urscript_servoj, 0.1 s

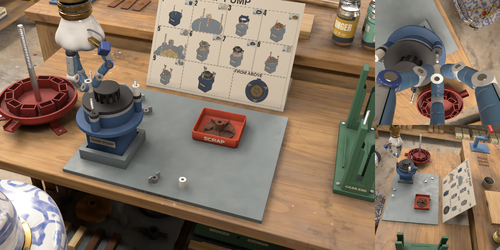R joints 31 2 28 119 -1 59 -122, 407 -27 1048, 1 0 -100, -48 88 -1, 10, tips 0 -14 146, 12 6 145, -11 6 145. Torso joints 537. Base. Camera -247 -452 1530, 75 24 -62, 31 -95 1
servoj([0.5475, 0.0367, 0.4810, 2.0729, -0.0197, 1.0232, -2.1261])
rq_move(237)
set_thumb([0.000, -0.014, 0.146])
set_index([0.012, 0.006, 0.145])
set_middle([-0.011, 0.006, 0.145])
set_torso([0.537])
set_base([0.000, 0.000, 0.0000])

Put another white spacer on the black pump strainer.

servoj([0.5434, 0.0438, 0.4834, 2.0701, -0.0315, 1.0259, -2.1137])
rq_move(255)
set_thumb([0.000, -0.005, 0.141])
set_index([0.000, 0.000, 0.139])
set_middle([0.001, -0.001, 0.139])
